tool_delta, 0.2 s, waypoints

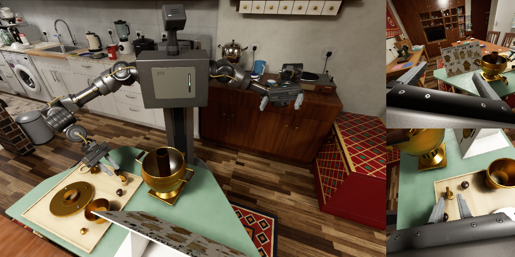R -356 619 520, 59 76 -25, -39 0 -92, 30. L 313 342 584, -54 15 -83, -75 37 55, 110. Base. Camera 713, -1 60 80, 100 1 0

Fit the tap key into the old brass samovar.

R500494548500500500488 L500500500 B500500501
